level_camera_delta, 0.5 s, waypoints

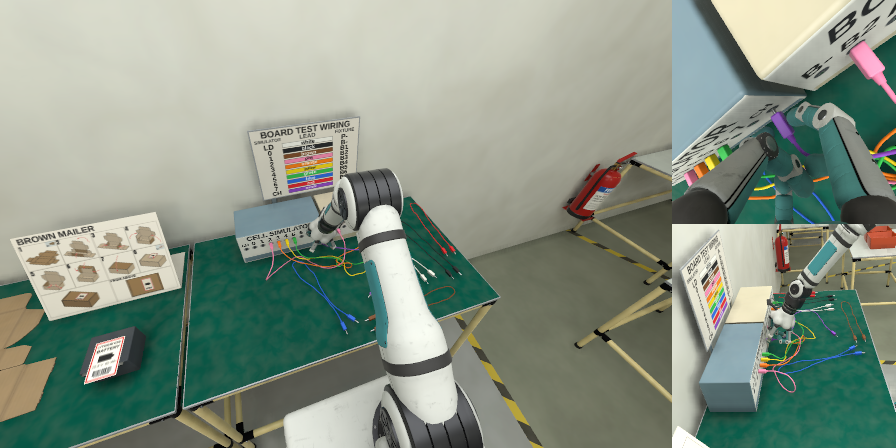R -73 794 774, -24 85 48, 19 52 -83, 39, tips 0 28 100, 18 -6 147, 16 22 109, -16 22 108, -18 -6 146. Base. Camera 1731, 0 68 73, 100 0 0

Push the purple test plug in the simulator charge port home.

R505503489497497499501t500501500i500500500m500500500r500500500l500500501 B500500500
